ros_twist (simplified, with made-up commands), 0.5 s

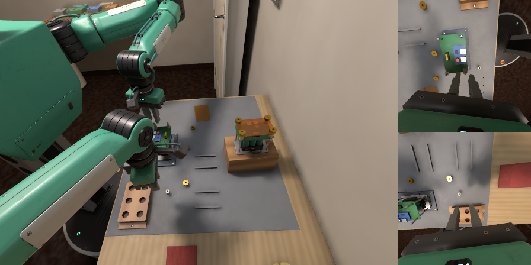R 505 -93 129, 0 0 -100, 37 -93 0, 24. L 402 134 128, 0 -1 -100, -100 1 0, 20. Base. Camera 707 -286 592, -21 63 -75, 97 24 -7

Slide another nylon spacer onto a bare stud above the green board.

right_twist: {linear: {x: 0.007, y: 0.042, z: -0.154}, angular: {x: -0.02, y: 0.00, z: 0.13}}
right_gripper: {position: 0.024}
left_twist: {linear: {x: 0.082, y: 0.143, z: 0.102}, angular: {x: 0.00, y: 0.00, z: 0.00}}
left_gripper: {position: 0.020}
cmd_vel: {linear: {x: 0.000, y: 0.000}, angular: {z: 0.000}}
